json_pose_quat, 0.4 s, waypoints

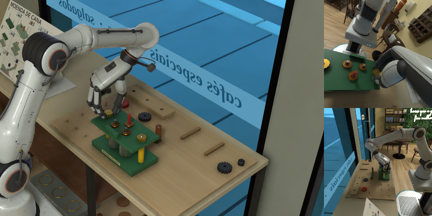R 508 94 151, -1 -1 -100, -93 36 0, 20, tips 21 45 176, 34 86 178, 9 87 177, -14 61 80, -31 59 72. Base. Camera -379 -1063 1176, 58 58 -57, 73 -68 5
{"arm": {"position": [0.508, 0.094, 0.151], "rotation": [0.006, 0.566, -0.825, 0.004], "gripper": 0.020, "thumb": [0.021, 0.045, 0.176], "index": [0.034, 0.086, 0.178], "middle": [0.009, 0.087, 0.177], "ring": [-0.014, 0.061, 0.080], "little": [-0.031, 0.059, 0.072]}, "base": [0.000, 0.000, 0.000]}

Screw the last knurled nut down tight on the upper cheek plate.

{"arm": {"position": [0.508, 0.094, 0.152], "rotation": [0.002, 0.557, -0.830, -0.001], "gripper": 0.021, "thumb": [0.021, 0.044, 0.176], "index": [0.034, 0.088, 0.178], "middle": [0.009, 0.088, 0.177], "ring": [-0.014, 0.061, 0.079], "little": [-0.030, 0.059, 0.073]}}
